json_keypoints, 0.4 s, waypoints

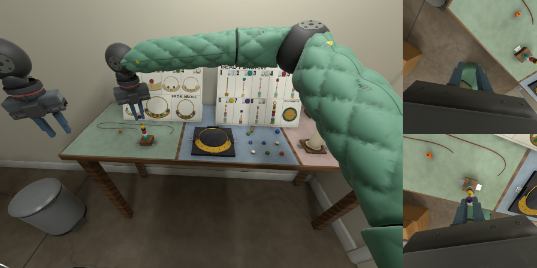R 609 318 145, 0 1 -100, 54 -84 -1, 13. L 452 501 180, 0 0 -100, 56 -83 0, 30. Head 7 41. Camera 143 17 487, 75 9 -66, 12 -99 0
{"right": {"points": [608.7, 317.2, 265.2, 599.6, 332.2, 145.4, 617.6, 304.2, 145.1]}, "left": {"points": [452.2, 500.7, 300.1, 466.3, 480.0, 180.1, 438.4, 521.7, 180.1]}, "head": [0.120, 0.709]}

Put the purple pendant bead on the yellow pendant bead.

{"right": {"points": [605.4, 315.3, 252.6, 597.7, 328.2, 132.8, 612.9, 304.6, 132.5]}, "left": {"points": [452.1, 500.7, 300.0, 466.3, 480.0, 180.0, 438.4, 521.8, 180.0]}}
